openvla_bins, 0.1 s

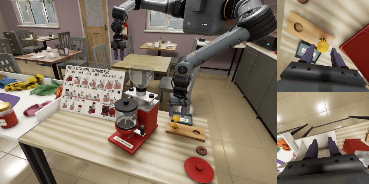R -138 -239 1045, -2 89 46, 93 18 -32, 36. L 213 125 818, -1 88 47, -100 -1 1, 56. Base. Camera 1344, 1 -88 -47

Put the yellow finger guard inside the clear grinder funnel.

128 128 128 128 128 128 98 128 135 132 128 128 128 151 128 128 128
